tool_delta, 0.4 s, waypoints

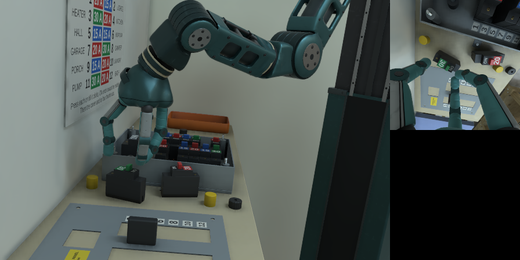R -78 211 664, -2 100 0, 95 2 -30, 37, tips 0 -62 153, 7 4 153, -8 5 153. Base. Camera 300, 2 23 97, 100 -10 0

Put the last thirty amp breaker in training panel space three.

R500499529501501500499t500500500i500499500m501500500
